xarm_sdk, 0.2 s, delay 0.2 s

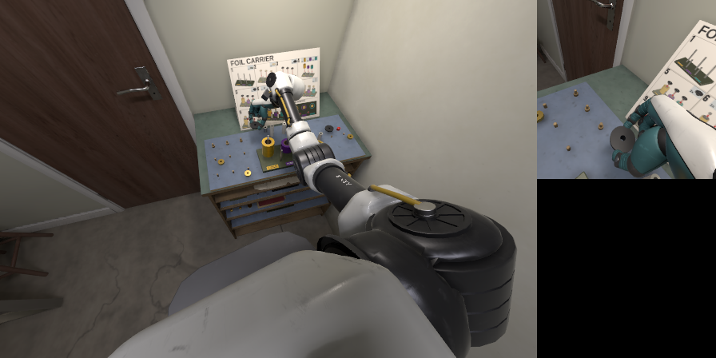R 637 -244 113, -12 35 -93, 95 32 0, 23, tips 15 21 124, 15 72 125, 7 45 62, -10 43 56, -22 42 51. Base. Camera 60 -33 672, 47 -22 -86, -42 -91 0
arm.set_servo_cartesian([637.5, -244.4, 113.0, 179.8, -21.9, 108.8])
arm.set_gripper_position(199)
arm.move_thumb(14.9, 21.1, 124.1)
arm.move_index(14.9, 72.0, 125.4)
arm.move_middle(6.6, 45.2, 62.5)
arm.move_ring(-10.2, 42.6, 56.2)
arm.move_little(-21.8, 42.0, 51.3)
base.move(0.0, 0.0, 0.0)

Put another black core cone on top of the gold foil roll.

arm.set_servo_cartesian([568.0, -253.3, 180.6, 180.0, -22.0, 116.7])
arm.set_gripper_position(64)
arm.move_thumb(15.9, 31.8, 122.1)
arm.move_index(16.2, 60.6, 123.3)
arm.move_middle(6.6, 44.5, 62.9)
arm.move_ring(-10.6, 42.2, 56.5)
arm.move_little(-21.1, 41.1, 52.0)
